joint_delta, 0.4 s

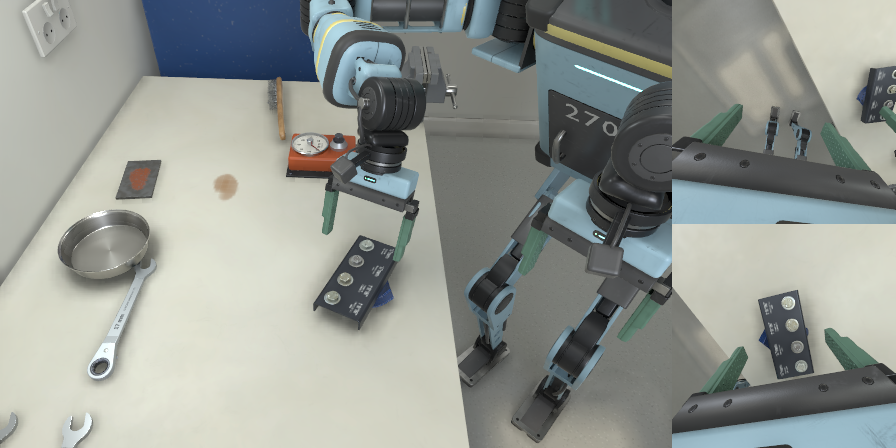R joints 122 46 -94 116 75 -75 51, 520 -171 118, 29 10 -95, 36 -93 1, 108. L joints 130 32 -84 105 -79 99 -106, 479 117 225, 0 0 -100, 0 -100 0, 110. Torso joints 350. Camera 909 187 662, -49 -53 -70, -74 67 1

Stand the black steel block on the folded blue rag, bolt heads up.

done
